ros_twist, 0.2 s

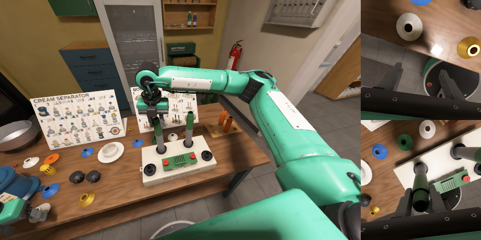R 521 -20 253, 0 -1 -100, -26 -97 0, 32. L 327 453 95, 0 0 -100, 17 -99 0, 74. Base. Head -15 42. Camera 135 -20 615, 72 -19 -67, -26 -97 0

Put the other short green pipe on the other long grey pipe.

right_twist: {linear: {x: -0.001, y: 0.002, z: 0.000}, angular: {x: 0.00, y: 0.00, z: 0.00}}
right_gripper: {position: 0.050}
left_twist: {linear: {x: 0.000, y: 0.000, z: 0.000}, angular: {x: 0.00, y: 0.00, z: 0.00}}
left_gripper: {position: 0.074}
cmd_vel: {linear: {x: 0.000, y: 0.000}, angular: {z: 0.00}}
head: {pan: 0.00, tilt: 0.00}
